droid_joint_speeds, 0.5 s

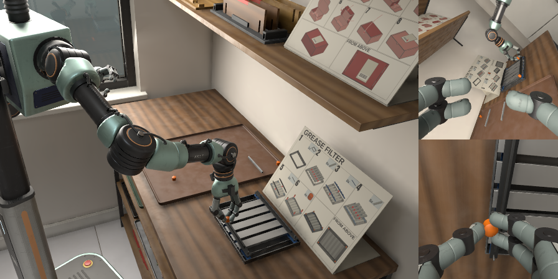R joints -20 69 90 58 -72 16, 343 -609 92, -4 -17 -98, 98 -21 0, 4, tips 0 -11 144, 12 10 146, -12 10 146. L joints -12 14 122 100 -80 -32, 355 46 324, 5 -100 -1, -63 -2 -78, 33, tips 0 26 129, 12 -24 130, -12 -24 130. Torso joints 873. Base. Camera -358 -1225 974, 60 60 -53, 72 -69 2

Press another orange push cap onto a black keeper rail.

[0.25, -0.11, -0.90, 0.41, 0.29, 0.31, 1.00, 0.000, 0.000, 0.000, 0.000, 0.000, 0.000, 0.000, 0.000, 0.000, 0.00, 0.00, 0.00, 0.00, 0.00, 0.00, 0.74, 0.000, 0.000, 0.000, 0.000, 0.000, 0.000, 0.000, 0.000, 0.000, 0.000, 0.000, 0.000, 0.000]
